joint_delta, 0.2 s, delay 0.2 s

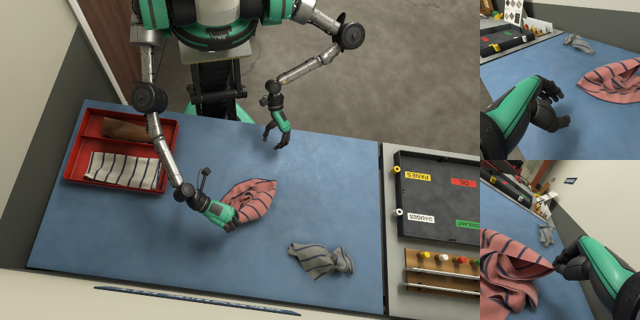R joints 66 14 -63 33 124 -38 -76, 701 -46 931, 28 38 -88, 52 71 47, 0, tips 13 46 124, 22 50 126, 4 49 125, -13 47 122, -27 49 109. L joints 59 64 -97 133 1 -72 145, 416 159 903, 40 -42 -82, -74 -68 -1, 39, tips 15 -20 124, 21 -74 125, 4 -74 125, -13 -75 121, -28 -76 109. Torso joints 326. Base. Camera 896 -146 2083, -34 13 -93, 19 98 7

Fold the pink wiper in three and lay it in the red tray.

R499501501500501499499500t504518492i498488495m500495497r500500500l500500500 L500500500500499500500499t500500500i500500500m500500500r500501500l500500500 B500500500
